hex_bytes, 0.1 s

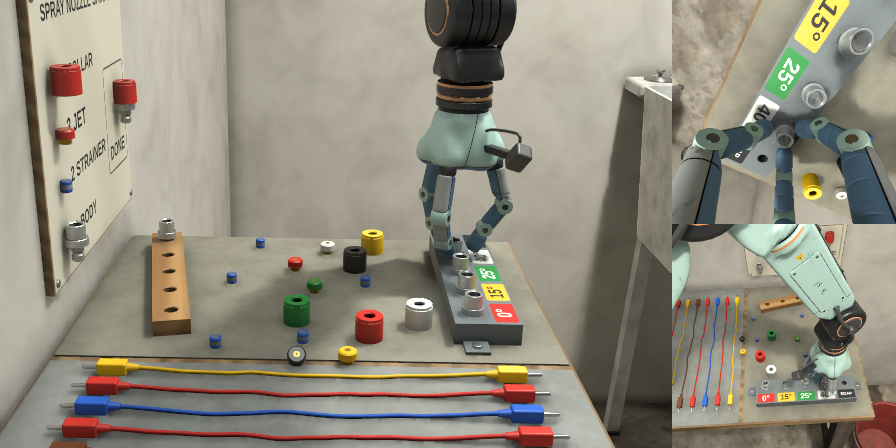R 140 331 906, 0 100 -1, -100 0 -4, 26, tips 0 -21 147, 18 11 147, -18 11 146. Camera 373, 1 33 94, 100 -2 0

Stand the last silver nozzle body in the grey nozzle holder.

8008007D37F07F4800CB08007EA800800800800800800800
